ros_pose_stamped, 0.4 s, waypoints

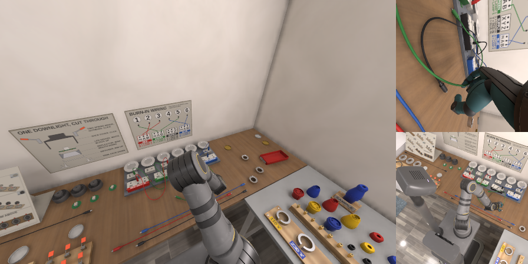R 419 -193 49, 5 -55 -83, 100 8 1, 11, tips 15 23 90, 14 56 92, 6 37 62. Base. Camera 20 122 756, 75 -34 -57, -42 -91 0
pose: {position: {x: 0.4194, y: -0.1926, z: 0.0492}, orientation: {x: 0.648, y: 0.704, z: -0.194, w: 0.216}}
gripper: {position: 0.0110}
thumb: {thumb_x: 0.0145, thumb_y: 0.0226, thumb_z: 0.0905}
index: {index_x: 0.0144, index_y: 0.0555, index_z: 0.0918}
middle: {middle_x: 0.0056, middle_y: 0.0370, middle_z: 0.0624}
base: {forward: 0.0000, left: 0.0000, turn_left: 0.000}

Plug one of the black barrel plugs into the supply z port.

pose: {position: {x: 0.4154, y: -0.1930, z: 0.0257}, orientation: {x: 0.658, y: 0.696, z: -0.198, w: 0.209}}
thumb: {thumb_x: 0.0148, thumb_y: 0.0224, thumb_z: 0.0906}
index: {index_x: 0.0136, index_y: 0.0554, index_z: 0.0917}
middle: {middle_x: 0.0047, middle_y: 0.0360, middle_z: 0.0624}
base: {forward: 0.0001, left: -0.0001, turn_left: 0.000}
